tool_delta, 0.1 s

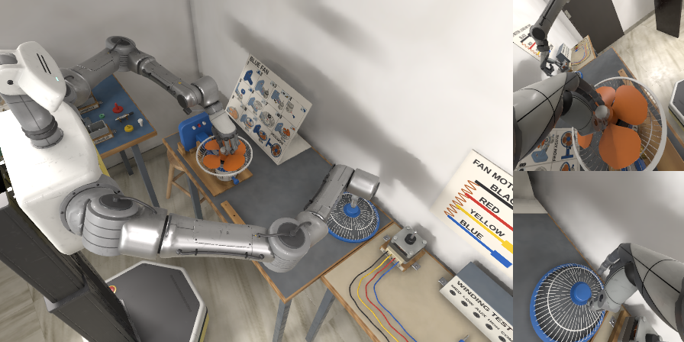R 369 1026 726, 0 100 0, 54 0 84, 36, tips 13 15 134, 17 86 135, 7 47 80, -11 43 71. L -107 981 913, 1 100 0, -68 0 73, 23, tips 15 -31 134, 25 -71 135, 6 -70 135, -11 -66 131. Base. Camera 1959, 1 77 63, 100 -1 0

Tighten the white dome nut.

R500500500500500500499t500500500i500500500m500500500r499500500 L500499500500502547485t500492499i500506499m500502500 B500500500
